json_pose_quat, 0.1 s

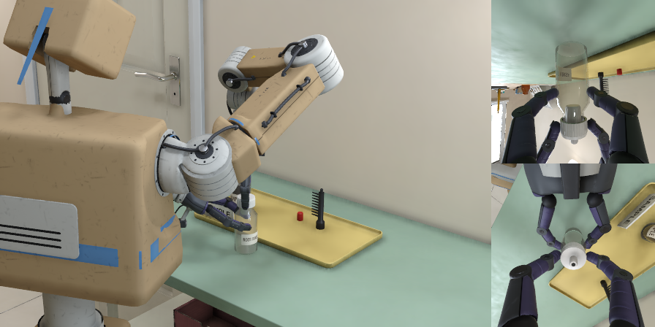R 372 -250 128, 0 0 -100, 97 23 0, 38, tips 0 -27 145, 0 28 146. L 372 -247 75, 27 -84 -47, 95 31 0, 44, tips 0 30 146, 0 -31 146. Base. Camera -1236 -713 838, 90 26 -35, 28 -96 0
{"right": {"position": [0.372, -0.250, 0.128], "rotation": [0.003, -0.620, -0.785, -0.001], "gripper": 0.038, "thumb": [0.000, -0.027, 0.145], "index": [0.000, 0.028, 0.146]}, "left": {"position": [0.372, -0.247, 0.075], "rotation": [0.416, 0.505, 0.693, -0.304], "gripper": 0.044, "thumb": [0.000, 0.030, 0.146], "index": [0.000, -0.031, 0.146]}, "base": [0.000, 0.000, 0.000]}

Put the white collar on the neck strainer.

{"right": {"position": [0.373, -0.250, 0.130], "rotation": [0.004, -0.518, -0.855, -0.001], "gripper": 0.047, "thumb": [0.000, -0.033, 0.146], "index": [0.000, 0.032, 0.146]}, "left": {"position": [0.372, -0.247, 0.074], "gripper": 0.030, "thumb": [0.000, 0.002, 0.136], "index": [0.000, 0.009, 0.130]}}
